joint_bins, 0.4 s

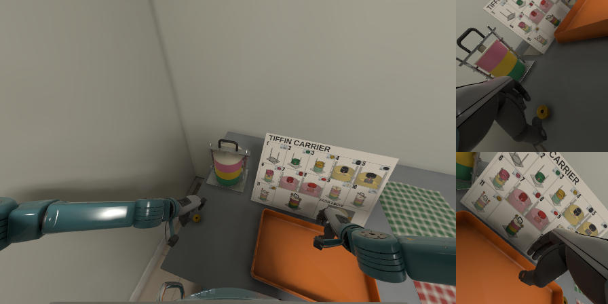R joints 66 76 -115 143 2 -78 112, 300 -309 88, 0 0 -100, 93 -36 0, 36, tips 15 21 124, 21 72 125, 5 72 125. L joints 59 50 -100 120 18 -46 56, 367 129 37, 0 0 -100, -77 64 0, 25, tips 16 -19 107, 17 -75 108, 6 -44 74. Torso joints 351. Base. Head 0 46. Camera 134 0 628, 69 0 -72, 0 -100 0

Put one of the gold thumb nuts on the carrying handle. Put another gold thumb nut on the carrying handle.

117 179 128 119 116 168 136 95 128 128 128 128 128 128 128 128 128 128 128 128 128 128 128 128 68 128 128 128 128 128 128 128 128 128 128 128 128 128 128 128
